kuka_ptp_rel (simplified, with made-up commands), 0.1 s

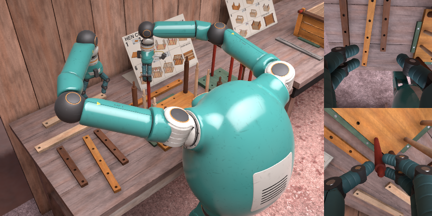R joints 107 22 -77 60 102 -91 -82, 513 46 224, -4 3 -100, -78 62 6, 11, tips 0 -14 145, 12 14 146, -12 14 146. L joints 107 89 -79 104 -69 98 -45, 415 343 323, 0 1 -100, 9 -100 -1, 56, tips 0 37 146, 12 -36 147, -12 -36 147. Torso joints 480. Base. Camera -633 702 1179, 64 -41 -65, -54 -84 -1

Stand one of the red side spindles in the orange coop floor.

R: PTP_REL {A1 1.87, A2 0.67, A3 0.34, A4 -0.36, A5 1.30, A6 -1.49, A7 -0.22}
R: GRIP(29.6)
R: SET_index({index_x 0.0, index_y -0.9, index_z 0.0})
L: PTP_REL {A1 0.14, A2 0.08, A3 0.08, A4 0.07, A5 0.03, A6 0.08, A7 0.06}
L: GRIP(55.4)
